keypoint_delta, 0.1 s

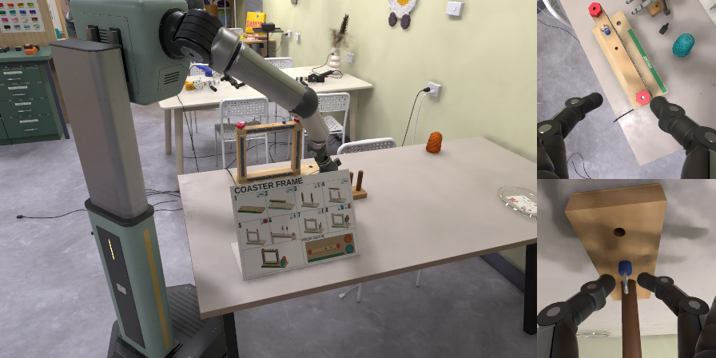R 306 799 1348, 48 87 14, -29 0 96, 21, tips 0 -20 145, 23 101 131, 0 19 147, -23 102 129. L -114 372 1451, 51 86 8, -25 23 -94, 48, tips 0 33 145, 23 -103 129, 0 -32 147, -23 -103 129. Base. Camera 1594, 0 49 87, 100 -1 0

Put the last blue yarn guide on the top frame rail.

R500501500500499504502499495t500504500i500502498m500496500r500500500 L500500500t500501500i500500501m500500500r500500500 B500500500
